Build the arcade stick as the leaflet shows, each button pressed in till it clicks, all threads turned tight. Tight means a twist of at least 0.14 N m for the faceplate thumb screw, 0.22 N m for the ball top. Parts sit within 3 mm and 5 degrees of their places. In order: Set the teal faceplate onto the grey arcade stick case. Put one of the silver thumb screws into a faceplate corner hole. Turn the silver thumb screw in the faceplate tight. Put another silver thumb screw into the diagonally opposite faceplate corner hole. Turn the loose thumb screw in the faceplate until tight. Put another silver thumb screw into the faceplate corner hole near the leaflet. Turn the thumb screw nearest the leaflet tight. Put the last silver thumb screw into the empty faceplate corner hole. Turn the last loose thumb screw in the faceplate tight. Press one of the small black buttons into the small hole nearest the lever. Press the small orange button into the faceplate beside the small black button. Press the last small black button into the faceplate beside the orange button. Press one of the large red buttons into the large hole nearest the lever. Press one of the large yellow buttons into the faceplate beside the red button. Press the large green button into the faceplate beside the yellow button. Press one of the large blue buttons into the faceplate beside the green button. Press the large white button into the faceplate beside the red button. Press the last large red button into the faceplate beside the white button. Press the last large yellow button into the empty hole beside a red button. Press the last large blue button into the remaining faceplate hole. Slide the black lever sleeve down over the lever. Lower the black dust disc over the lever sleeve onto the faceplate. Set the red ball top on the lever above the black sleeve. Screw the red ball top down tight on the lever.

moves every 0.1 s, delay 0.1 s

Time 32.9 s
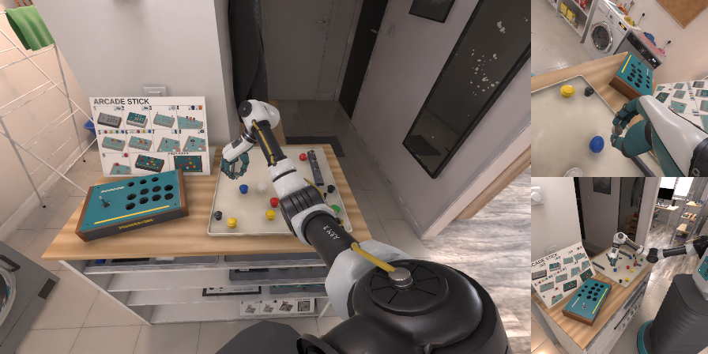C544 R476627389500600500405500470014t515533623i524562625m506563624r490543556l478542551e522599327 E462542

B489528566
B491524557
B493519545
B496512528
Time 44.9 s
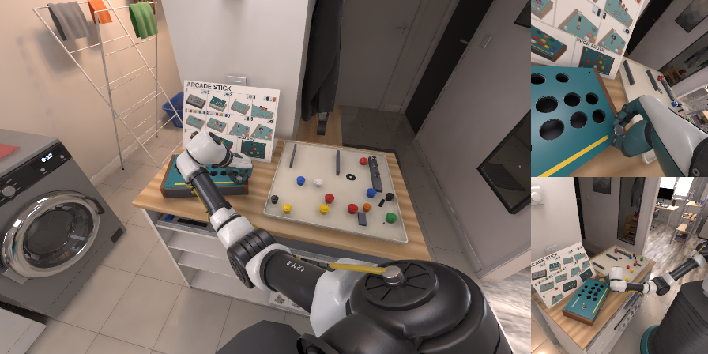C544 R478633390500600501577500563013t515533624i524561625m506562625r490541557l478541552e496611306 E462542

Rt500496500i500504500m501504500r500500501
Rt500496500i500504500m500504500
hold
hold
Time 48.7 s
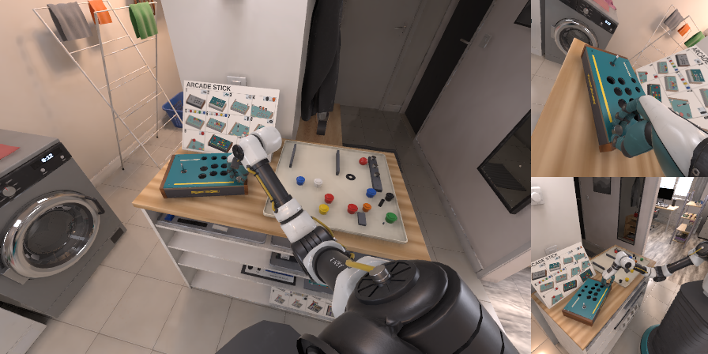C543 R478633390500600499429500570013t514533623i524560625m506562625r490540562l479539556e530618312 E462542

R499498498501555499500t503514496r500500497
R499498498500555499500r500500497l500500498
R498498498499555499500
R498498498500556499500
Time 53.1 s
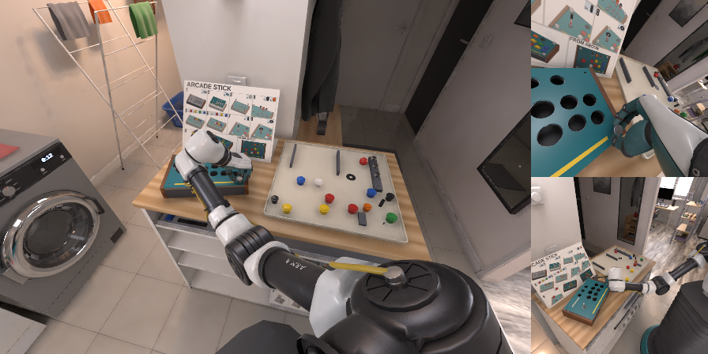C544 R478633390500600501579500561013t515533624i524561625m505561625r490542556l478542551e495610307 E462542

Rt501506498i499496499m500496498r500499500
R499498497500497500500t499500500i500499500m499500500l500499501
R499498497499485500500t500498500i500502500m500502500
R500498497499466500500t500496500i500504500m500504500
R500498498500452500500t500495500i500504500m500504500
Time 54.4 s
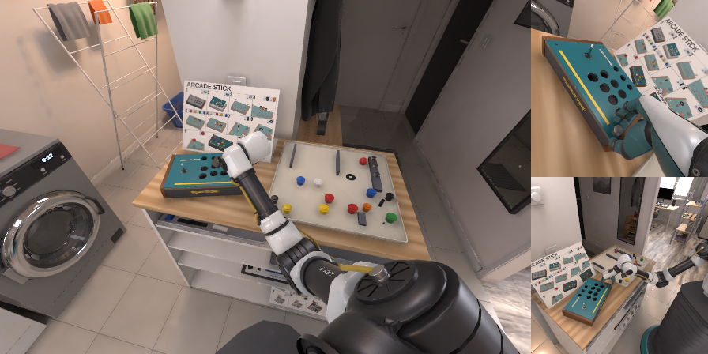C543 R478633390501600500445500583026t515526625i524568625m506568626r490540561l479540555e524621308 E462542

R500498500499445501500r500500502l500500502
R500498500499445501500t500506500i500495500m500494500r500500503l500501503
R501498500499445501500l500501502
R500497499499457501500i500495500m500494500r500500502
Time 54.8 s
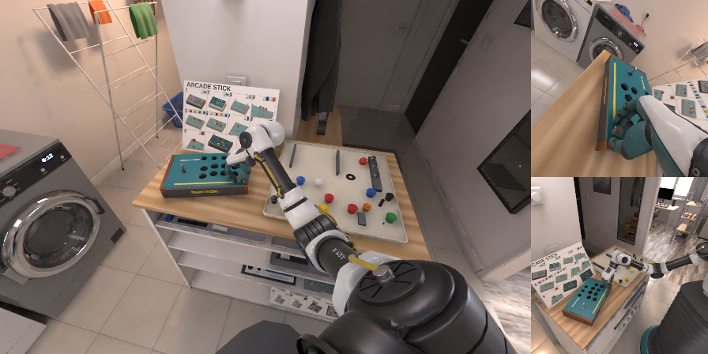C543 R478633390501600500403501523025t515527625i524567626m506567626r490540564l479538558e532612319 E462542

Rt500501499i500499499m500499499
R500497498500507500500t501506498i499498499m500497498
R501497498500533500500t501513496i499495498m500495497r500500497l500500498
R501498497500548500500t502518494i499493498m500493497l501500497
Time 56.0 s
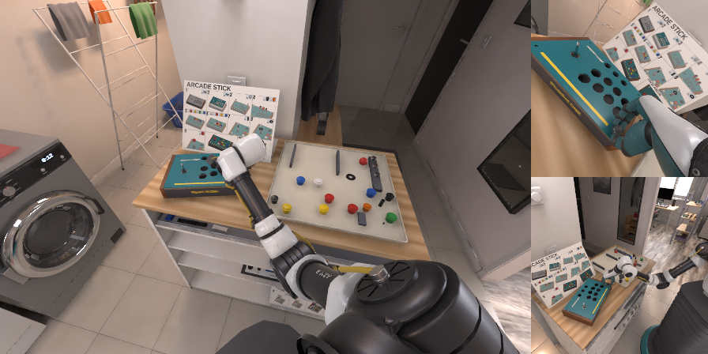C543 R478633390499600500476500597013t515534624i524561625m505561625r490540559l479540554e517622304 E462542

R498498498500555499500
R498498498500556499500r499501499l500501499
R498498498500556499500
R499497498500544499500t501507498i499496499m500496498r500500499
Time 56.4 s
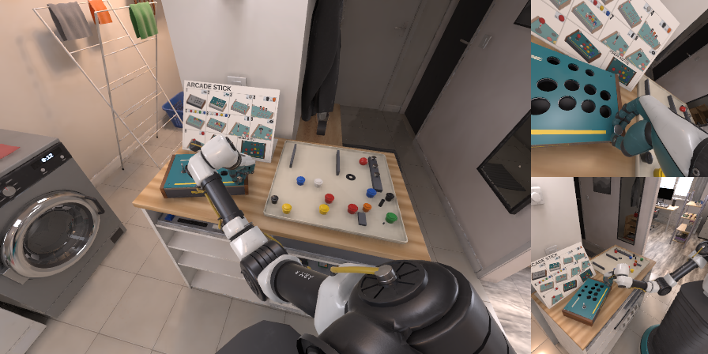C543 R478633390499600500549501587012t515534624i524561625m505562625r490541557l479541552e501617303 E462542

Rt499500500i500499500m500499500r501499500l500499501
R500497498499494499500t500498500i500502500m500502500
R500498497499468499500t500496500i500504500m500504500
R500498497500451500500t500496500i500504500m500504500
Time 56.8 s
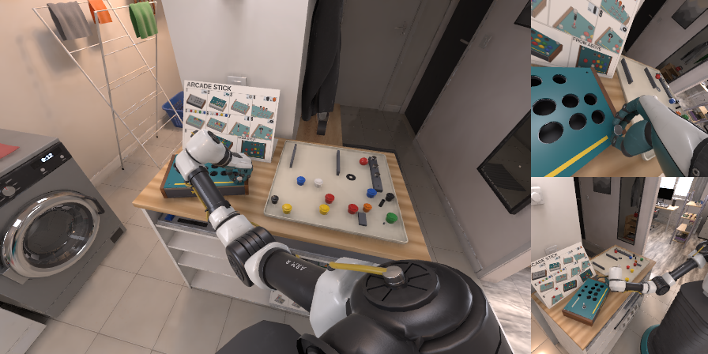C544 R478633390499600500575500566015t515532624i524563625m505563625r491541557l478540552e495611306 E462542

R500498498500446500500m500503500
R501498499501445500500
R501498499501445500500t500498500r500500502l501500501
R501499499500445501500t500498500l501499502
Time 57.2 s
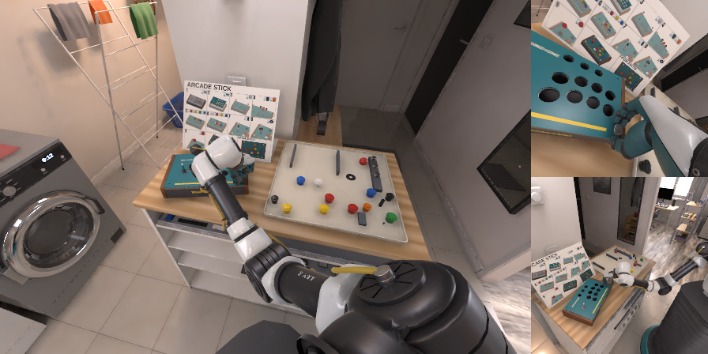C543 R478633390500600500516500599023t515529624i524567625m505567625r491540557l478540553e507620302 E462542

R500498499500445501500t500498500i500501500m501501500r499500505l501498503
R501498499500444501500l500499505
R501498499500444500500t501499500
R501498500499445500500r500500502
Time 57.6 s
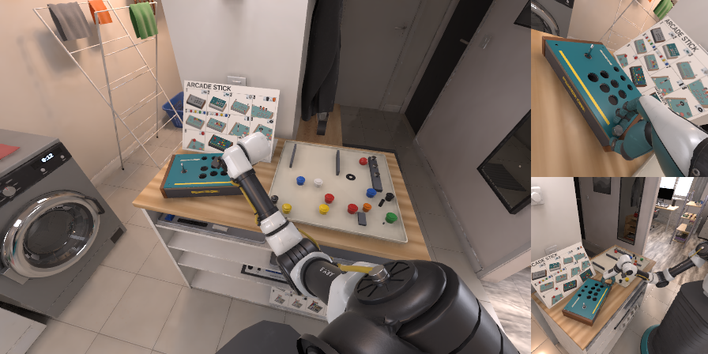C543 R478633390500600500445500583025t514527624i524567625m506568625r490540561l479538556e525621307 E462542

R500498500499445501500r500500502l500500502
R500497500499445501500t500504500i500496500m500495500r500500503
R500497500499445501500
R500497499499458501500i500496500m500495500r500500502
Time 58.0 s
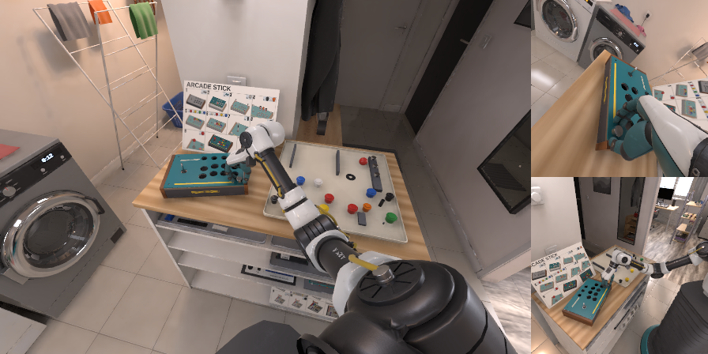C543 R478633390501600500403501523025t515527624i524567625m506567625r490540564l478539559e532612319 E462542

Rt500503500i500495500m500495500
R500498498500506500500t500498500
R501498498500532500500t500503499i499499499m500499499
R501498498500549500500t501510497i499498499m500497498r500500497l501501498
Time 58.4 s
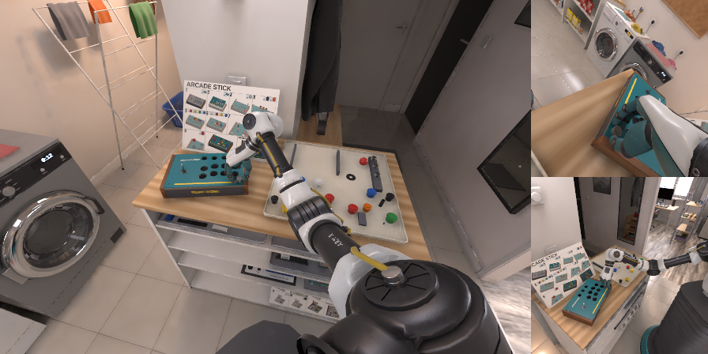C544 R478633390500600500400500490016t515530624i524561625m506561626r490540566l478539560e529606324 E462542

R500498498500555500500t501512496i499497498m499496497
R499498498501555500500t501511497i499495499m499493497r500500497l501501497
R498498498501555500500t501511497i499494498m499492497r500500497l501500497
R499498498501556500500t501512497m500492497r500500497
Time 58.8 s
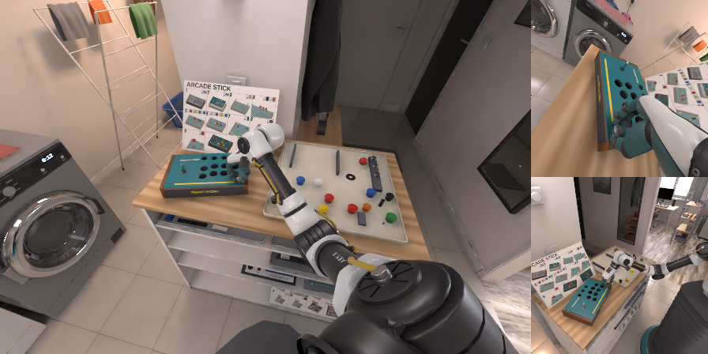C543 R478633390500600499417500555013t515533623i523561625m506562625r490540563l479540557e532617314 E462542

R499498498500556500500t501513496i499493498m500492497r500500497l500500498
R499498498500555499500m500492497r500500497l500500498
R499498498500555499500l500500498
R499498498500556499500r500501497l500501498
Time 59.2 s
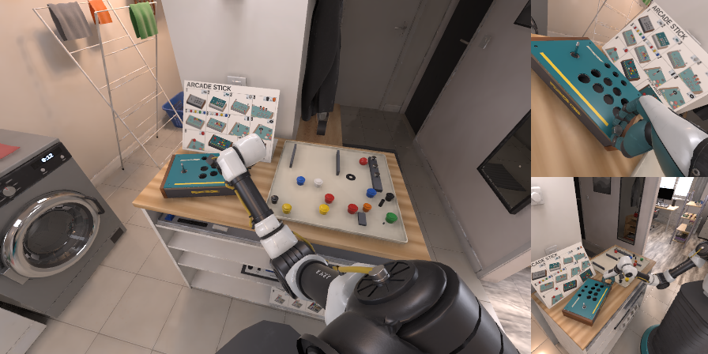C543 R478633390499600500476500597013t515533623i524561625m506562625r490540560l479540554e517622304 E462542

R499498498500555499500
R499498498499555498500
R499498498499555499500r500501499l500501498
R499497498500544499500
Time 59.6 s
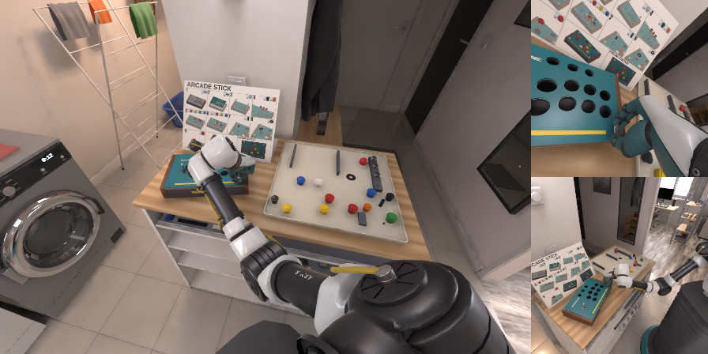C543 R478633390499600500549500587013t515534623i524561625m506562625r490541557l479541552e501617303 E462542

R499497498500524499500
Rr499501499
hold
R500497497500500500500
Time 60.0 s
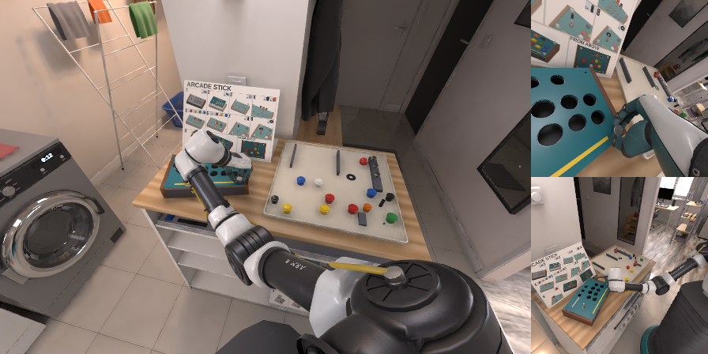C544 R478633390500600500579500561013t515534623i524561625m506562625r490542557l478541551e495610307 E462542

Rt501509497i499494498m500494497
R499497497500498500500t500503499i500498499m500498499
R499498498499493500500t500499500i500501500m500501500
R499498498499476500500t500497500i500503500m500503500
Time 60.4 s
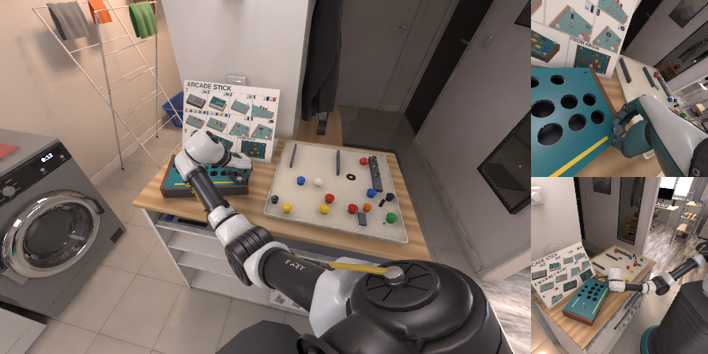C544 R478633390500600501579500562014t516533623i524562625m506563625r490542556l478541551e494610306 E462542

R500498498499458500500t500496500i499503500m500504500
R501498498500447500500
R501498498501445500500i500501500
R501498499501445501500
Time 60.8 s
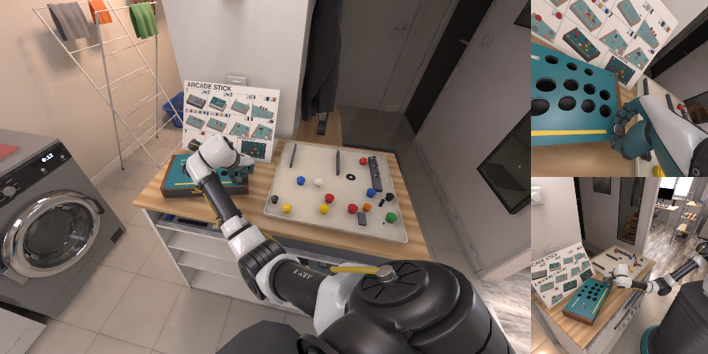C543 R478633390500600499534500594021t516530623i523566625m506567625r490542556l478541551e501617303 E462542

R500498499500444501500i500501500r500499501l500500501
R500498499500445501500t500498501m500501500r500499504l500499504
R500498499500445500500t500497501i500502500l501497504
R501498499500445501500r500499507l501498505
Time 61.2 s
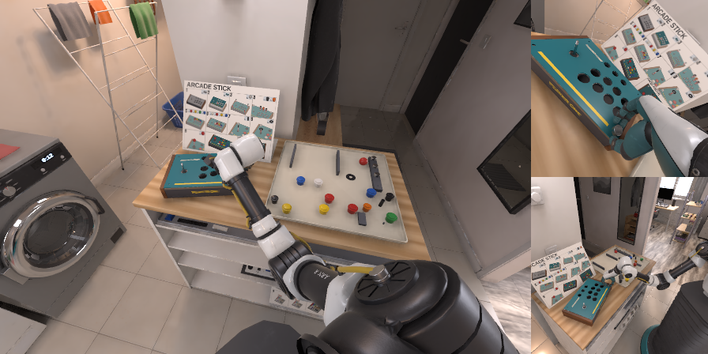C543 R478633390500600500461500592023t515528624i524566625m506567625r490541558l478541553e518622304 E462542

R501498499499445501500l500500503
R501498500499445501500r500499505l500500503
R500498500499445501500t500504500i500496500m500495500r500500503l500500503
R500497500499445501500
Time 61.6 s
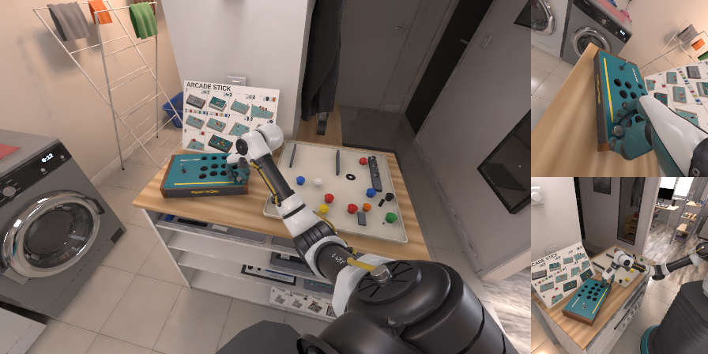C543 R478633390501600500409501541026t515527624i524568625m506568625r490540565l478539557e532616314 E462542

R500497499499448501500i500496500m500495500
R500497499500467501500t499504500i500495500m500495500
R499497498500492501500
R500498498500520500500t500501500i499500500m500499500
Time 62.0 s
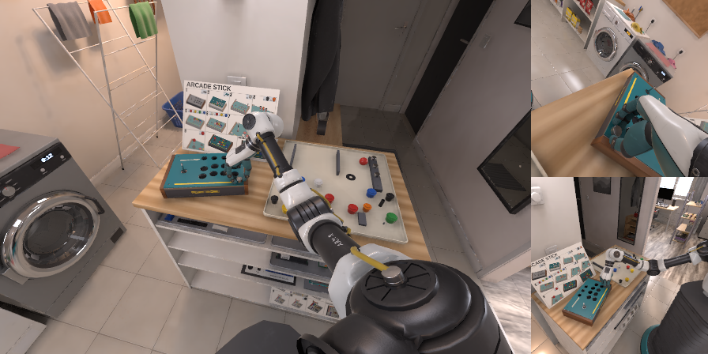C544 R479633390500600500401500486016t515530624i524562625m506562626r490540566l478539559e528605324 E462542

R501498498500541500500t501508498i499499499m500498498r500500498l501500499
R500498497500553500500t502514495i499496498m500495497r500500497l501500497
R499498497500555500500t502516494i499493497m500492496
R498498498501556500500t502514495i499491497m500490496r500500497
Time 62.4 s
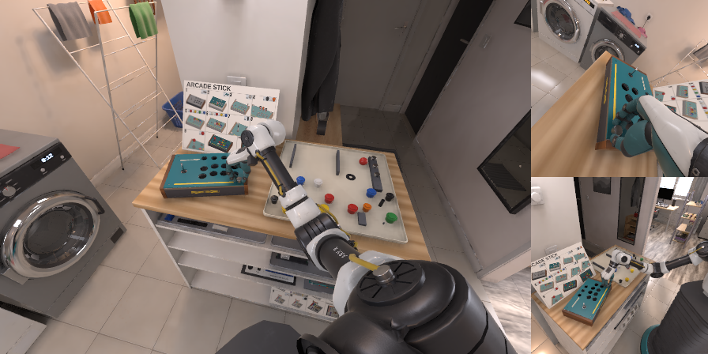C544 R478633390500600500408500539014t515533624i523561625m506562625r490540564l479539557e533613318 E462542

R498497498501556500500i499492498r500500497l501501498
R498497498501556500500l501501498
R499497498500555500500m499490496r500500497l501501498
R498497498500555499500l500500498
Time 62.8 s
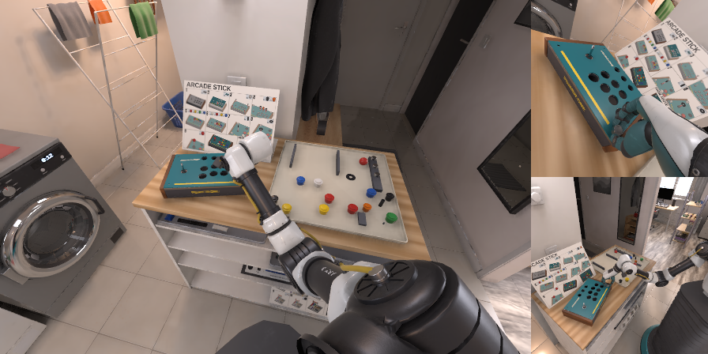C544 R478633390499600500459500591013t515533623i524560625m507562625r490540561l479540555e524621306 E462542

R498497498500555499500r500501497l500500498
R498497498500556499500
R498497498500555499500r500501498l500501498
R498497498499555499500
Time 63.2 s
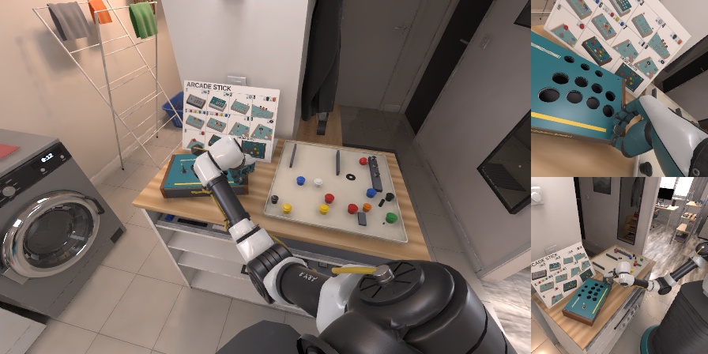C543 R478633390499600500532500595012t515533623i524561625m506561625r490541558l479540553e506620301 E462542

R498497498499552499500t502511497i499495498m500493497
R498497498500532499500t501504499i500498499m500498499l500500501
R499497497500508499500t500499500i500501500m500501500r500500501l500499501
R499497497499479499500t500497500i500503500m500503500
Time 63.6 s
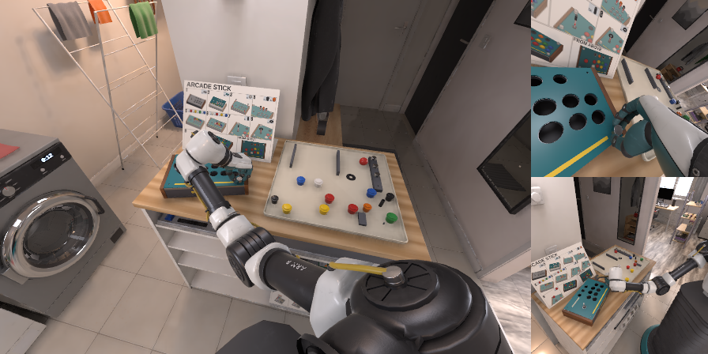C544 R478633390499600501578500563014t515533624i524561625m506562625r490541557l478541552e495611306 E462542

R500498497499459499500t500495500i500504500m500504500
R500498498500447500500
R501498498500445500500t500498500
R501498499500445500500
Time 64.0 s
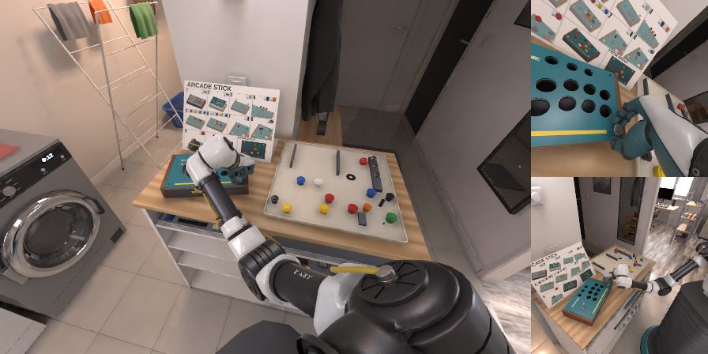C543 R478633390500600500534500594022t515528624i524565625m506566625r490541558l478540552e501617302 E462542

R501499499500445500500t500499500i500501500m500501500r500500502l500500502
R500499499500445500500t500498501i500502501r500500504l500500503
R500498499500444501500r500499503
R500498499499445501500r500500502
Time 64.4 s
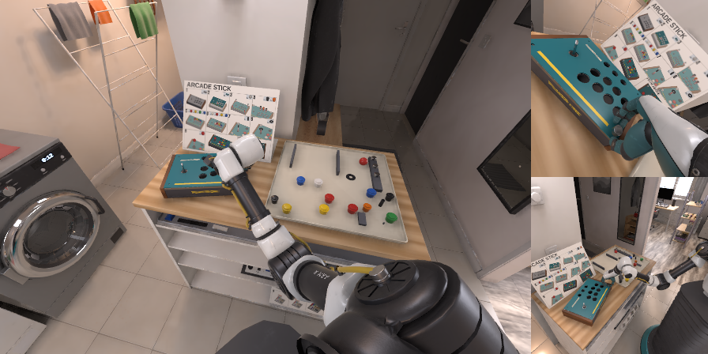C543 R478633390501600500461500592025t515527624i524567626m506567625r490541561l478540555e518622304 E462542

R501498499499445501500t500499500i499500500r500500502l500500502
R501498500499445501500r500500502
R501498500499445501500t500506500i500493500m501495500r500499504l501499504
R501498500499445501500t500505500
